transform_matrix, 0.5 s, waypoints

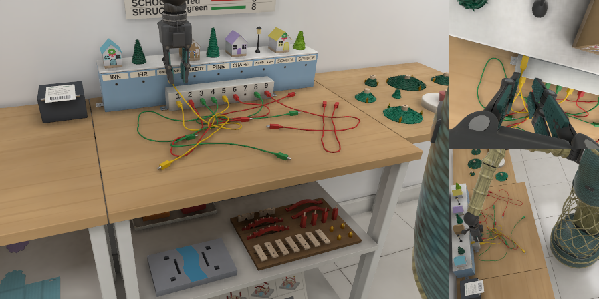R 845 -426 916, 0 0 -100, -69 -72 0, 26. Camera 226 452 1299, 40 -76 -51, -88 -48 2
matrix: 0.720 -0.694 0.000 0.845 -0.694 -0.720 -0.005 -0.426 0.003 0.004 -1.000 0.916; gripper: 0.026

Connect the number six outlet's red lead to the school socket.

matrix: 0.153 -0.988 -0.008 0.760 -0.988 -0.153 -0.005 -0.442 0.003 0.009 -1.000 0.920
